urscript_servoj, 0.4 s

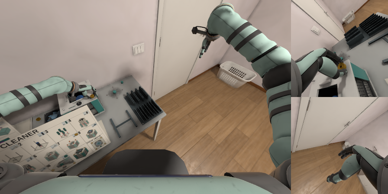R joints 75 53 -48 72 85 -110 95, 620 -322 407, -4 0 -100, 84 -54 -3, 69, tips 12 -2 104, 18 80 105, 3 80 105. L joints 39 76 -54 94 101 -44 -4, 480 348 190, -1 1 -100, -81 59 1, 17, tips 14 -25 104, 18 -55 105, 3 -55 104. Torso joints 386. Base. Head 0 52. Camera 77 0 706, 61 0 -79, 0 -100 0
servoj([1.3007, 0.9250, -0.8437, 1.2630, 1.4908, -1.9246, 1.6660]) # right
rq_move(38) # right
set_thumb([0.012, -0.002, 0.104]) # right
set_index([0.018, 0.080, 0.105]) # right
set_middle([0.003, 0.080, 0.105]) # right
servoj([0.6782, 1.3195, -0.9403, 1.6469, 1.7607, -0.7661, -0.0722]) # left
rq_move(200) # left
set_thumb([0.014, -0.025, 0.104]) # left
set_index([0.018, -0.055, 0.105]) # left
set_middle([0.003, -0.055, 0.104]) # left
set_torso([0.386])
set_base([0.000, 0.000, 0.0000])
set_head([-0.0007, 0.8994])

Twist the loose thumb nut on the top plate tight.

servoj([1.3014, 0.9235, -0.8438, 1.2592, 1.4898, -1.9232, 1.6634]) # right
servoj([0.7702, 1.1000, -0.8344, 1.2147, 2.4093, -1.4585, -0.9879]) # left
rq_move(247) # left
set_thumb([0.014, -0.042, 0.098]) # left
set_index([0.017, -0.043, 0.102]) # left
set_middle([0.004, -0.049, 0.103]) # left
set_base([0.000, 0.000, 0.0001])
set_head([-0.0012, 0.8975])
